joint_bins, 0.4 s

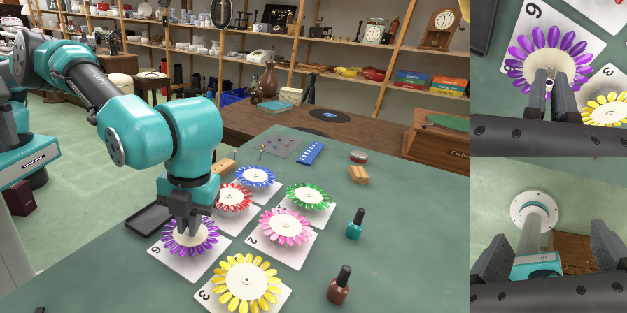R joints -12 15 117 -24 55 28, 503 -254 223, 0 0 -100, 0 -100 0, 94. L joints -31 80 33 -18 79 -58, 770 -149 65, 0 1 -100, 100 -7 0, 11. Camera 890 -495 401, -12 88 -47, 98 17 7

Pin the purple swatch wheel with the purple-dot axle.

128 128 128 128 128 128 255 129 129 131 128 124 129 1
